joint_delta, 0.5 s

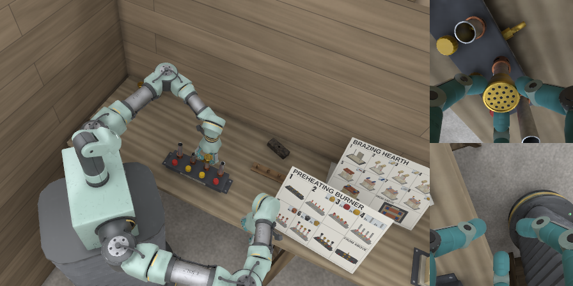R joints 95 41 -97 98 -119 103 25, 515 -220 990, -1 0 -100, -100 1 1, 36, tips 0 -26 146, 23 13 146, -23 13 147. L joints 98 36 -103 108 -116 96 86, 473 162 983, 0 0 -100, 72 70 0, 33, tips 0 24 147, 22 -12 147, -21 -12 146. Torso joints 405. Base. Camera 97 -568 2232, 28 51 -81, 93 -35 10

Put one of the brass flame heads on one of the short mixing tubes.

R500500500500500500500501t500500500i500500500m500500500 L487500497501491490507485t500492497i490506496m509506496 B500500500
